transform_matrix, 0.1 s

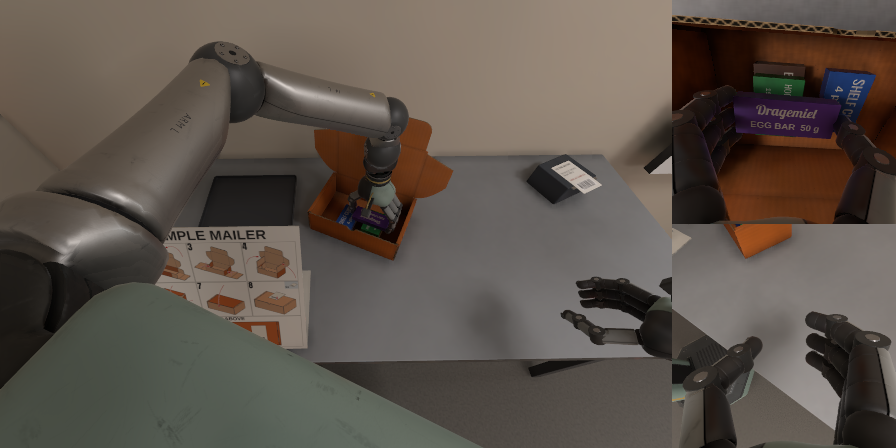R 468 -302 179, 35 66 -67, 89 -47 0, 44, tips 0 -31 145, 23 30 147, 0 30 146, -23 30 146. L 599 133 56, 1 -1 -100, 3 100 -1, 95, tips 0 59 145, 23 -54 147, 0 -54 147, -23 -52 147. Base. Head 24 54. Camera 122 28 690, 53 24 -81, 41 -91 0
right matrix: 0.312 0.885 0.346 0.468 0.592 -0.465 0.658 -0.302 0.743 -0.001 -0.669 0.179; gripper: 0.044; thumb: 0.000 -0.031 0.145; index: 0.023 0.030 0.147; middle: 0.000 0.030 0.146; ring: -0.023 0.030 0.146
left matrix: -1.000 0.027 0.008 0.599 0.027 1.000 -0.013 0.133 -0.008 -0.013 -1.000 0.056; gripper: 0.095; thumb: 0.000 0.059 0.145; index: 0.023 -0.054 0.147; middle: 0.000 -0.054 0.147; ring: -0.023 -0.052 0.147
base: 0.000 0.000 0.000
head: 0.420 0.949

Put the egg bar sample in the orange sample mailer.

right matrix: 0.311 0.885 0.346 0.468 0.592 -0.465 0.658 -0.302 0.744 -0.001 -0.669 0.179; thumb: 0.000 -0.032 0.145; middle: 0.000 0.031 0.147
left matrix: -1.000 0.026 0.010 0.599 0.026 1.000 -0.014 0.133 -0.010 -0.014 -1.000 0.053; gripper: 0.082; thumb: 0.000 0.058 0.145; index: 0.023 -0.053 0.147
head: 0.418 0.950
